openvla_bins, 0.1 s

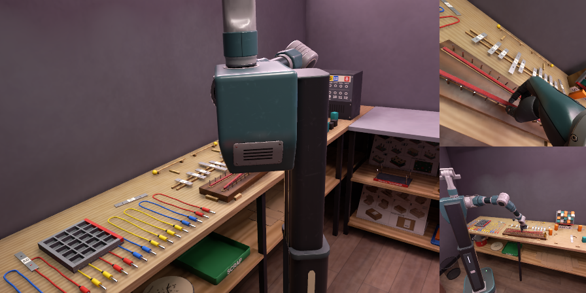R 154 64 1542, 6 97 23, -75 -11 65, 0, tips 16 38 124, 16 58 126, 7 44 68, -10 42 60, -21 41 54. Base. Camera 670, -6 -94 -34

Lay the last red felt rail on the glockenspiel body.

128 128 129 128 128 127 0 128 128 128 128 128 128 128 128 128 128 128 128 128 128 128 128 128 128
